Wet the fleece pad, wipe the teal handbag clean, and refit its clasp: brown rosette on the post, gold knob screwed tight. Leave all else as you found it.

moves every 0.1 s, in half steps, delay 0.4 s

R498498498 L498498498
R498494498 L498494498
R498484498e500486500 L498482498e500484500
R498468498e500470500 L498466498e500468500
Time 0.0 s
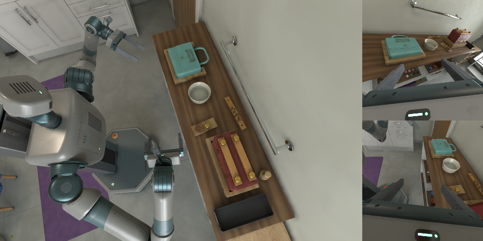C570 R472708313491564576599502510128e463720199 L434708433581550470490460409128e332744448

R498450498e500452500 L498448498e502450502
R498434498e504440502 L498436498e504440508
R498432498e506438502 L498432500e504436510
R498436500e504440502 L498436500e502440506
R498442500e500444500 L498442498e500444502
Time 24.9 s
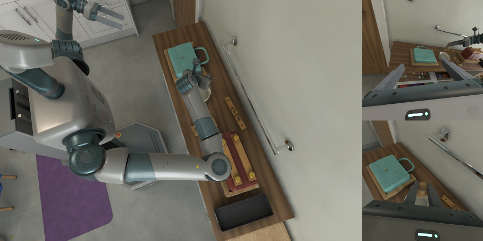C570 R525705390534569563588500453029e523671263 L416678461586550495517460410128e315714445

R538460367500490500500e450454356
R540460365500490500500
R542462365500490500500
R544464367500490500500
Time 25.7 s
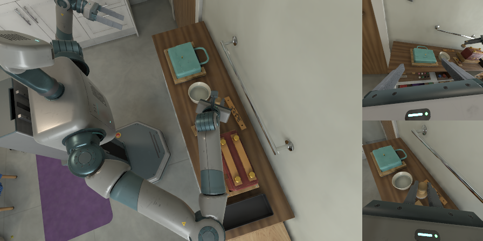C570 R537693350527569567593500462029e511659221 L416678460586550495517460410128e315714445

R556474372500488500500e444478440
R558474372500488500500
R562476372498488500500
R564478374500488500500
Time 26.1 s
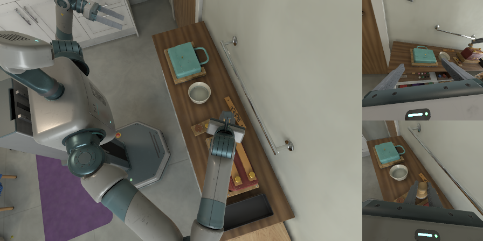C570 R546688326522569569595500469029e497654201 L416678460586550495517460410128e315714445

R566482376500488498500
R568482376500490498500
R568484378498490498500
R572490380498490500500
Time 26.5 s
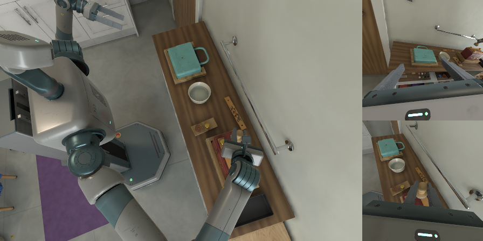C570 R556684305517569570597501475029e489652194 L416678460586550495518460410128e315714445

R578504386498490500500
R585528403500490500500
R590554423e551514548
R592582451
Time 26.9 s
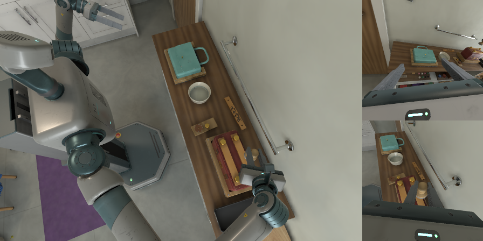C570 R566682287514569571598500481029e488652192 L416678460586550495518460410128e315714445

R587602475498498498500
R574618494
R560630506
R542636515
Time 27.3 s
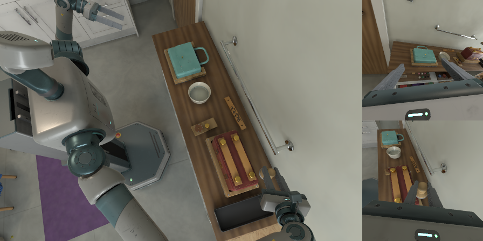C570 R579685270509569572599501486029e493653197 L416678460586550495518460410128e315714445

R525640521
R511636524
R501630524
R497608522
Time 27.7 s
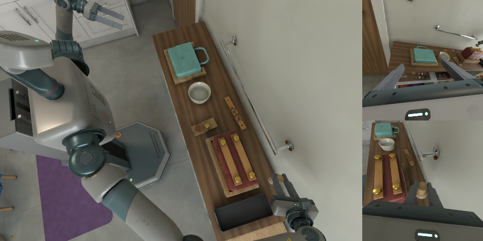C570 R592702267509569572599500488029e502659207 L416678460586550495518460410128e315714445

R496586516
R496564512
R496550508
R496530506
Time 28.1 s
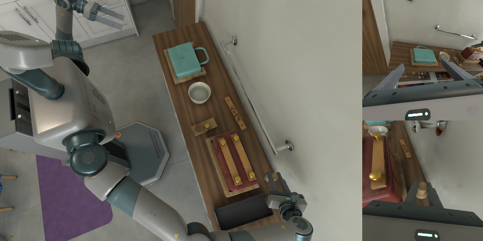C570 R595724271509569572599500488029e505669214 L416678460586550495518460410128e315714445

R498514504500500500521
hold
hold
R498498500
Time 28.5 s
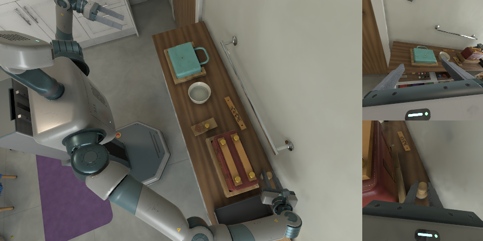C570 R595737273509569572599500487029e505675217 L416678460586550495518460410128e315714445

hold
hold
hold
hold
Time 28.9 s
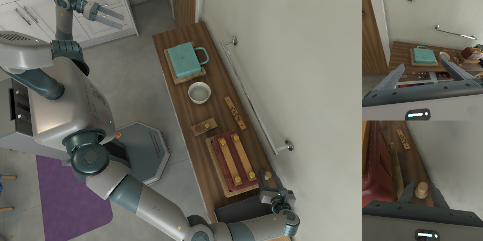C570 R595739274509569572599500487050e506676218 L416678460586550495518460410128e315714445

R496498502
hold
hold
hold
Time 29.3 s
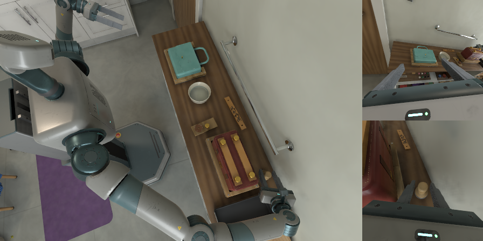C570 R595739274509569572599500487050e506676218 L416678460586550495518460410128e315714445

R496478486 L518514493494502500500
R495456470 L540530487486504500494
R490428444 L571550476478506501500
R484412427 L591562469472506501497
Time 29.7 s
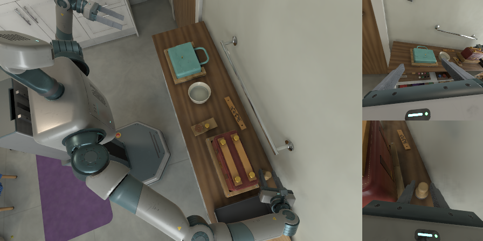C570 R595740274509569572599500487050e505676218 L416678460586550495518460410128e315714445

R477404413 L605568461470508503500
R471402407500502500503 L610570453470508503496
R459404407498506502500e448440426 L612564445472510505500
R449406410496512502500e437442416 L612560439474512505497
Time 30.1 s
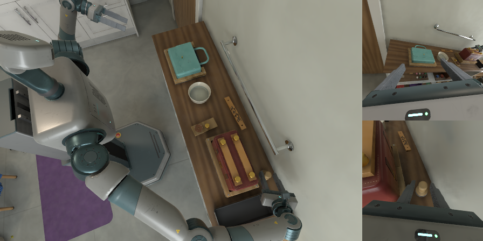C570 R594733268509569571599500487050e503671213 L424683458586550489516453413119e318716445

R432406422494518502500e415440403 L610552431478514505500
R422410434492524502507e395438399 L608548425480514505497
R412414447490528504500 L607542417484516505500
R407418457490530504500 L605538413486516508497
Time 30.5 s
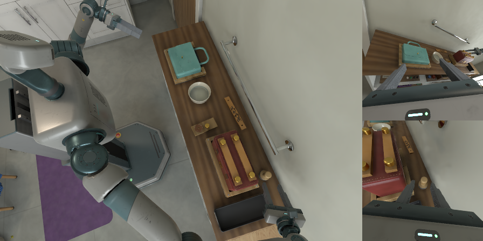C570 R589717254511570571599500485053e496662201 L442694450584549476513440421112e326718450

R417432469490528504500 L601532407490518508500
R435448478492522502500 L599526401492518508497
R460468489 L593522397494518508500
L591518391498520508497
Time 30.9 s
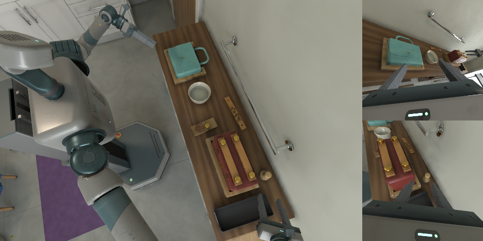C570 R577703243519574565596500472060e478652185 L460702438580548464509432427106e340720457

L586516387500520506500e648530493
R496496500 L582514382502520506496e653530481
L574512380506520506500e653528469
L568510376508520506497
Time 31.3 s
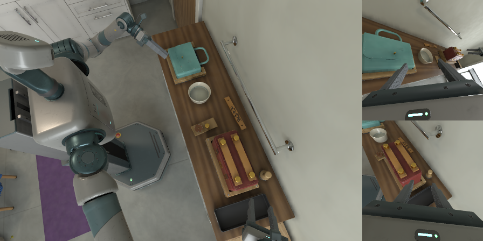C570 R568696239526577559592499461060e468647179 L474706424574550455505429430103e355721461

L562508374512522506500
L558510372514522506497
L552510372518522505500
L546512369520522503496
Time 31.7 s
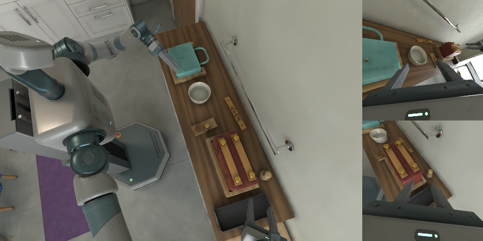C570 R567695239526577559592500461060e467647179 L489709403565554447500430429093e385727457

L540516369524522503500
L534520369528522501496
L526524369534522499500
L520530373538522497496
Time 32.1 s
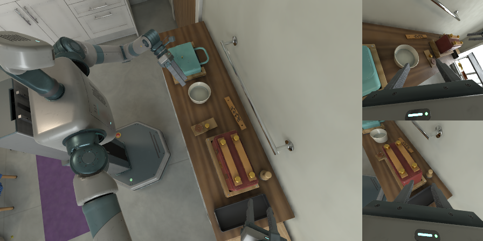C570 R567695239525577559592500461060e467647179 L498711385558559444494435425090e402728452

L516534382540520493500
L511538396542518491497
L509542416542516489500
L506544432544516487497e566470450
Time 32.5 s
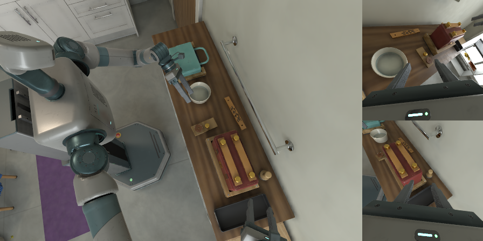C570 R567695239525577559592500461060e467647179 L504715363550568447485447417082e423726440

L504544446544516487500e563458472
L501544456542514485500e563448484
L501536466534512487500e554450490
L501528474526508491500e544460489
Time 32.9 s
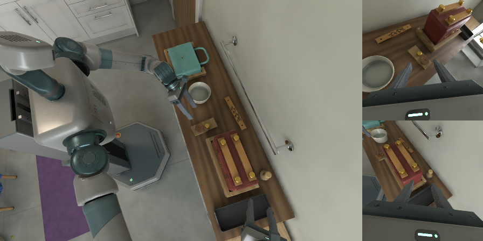C570 R567695239525577559592500461060e467647179 L507722344549578461473471408072e441722426

L500516486516504495500e528474493
L498508492508502498497
L498502498502502500497
L496498500
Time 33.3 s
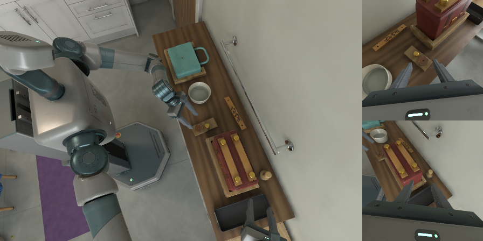C570 R567695239525577559592500461060e467647179 L507728337552582474465493407072e448716424

hold
hold
L498498502
hold
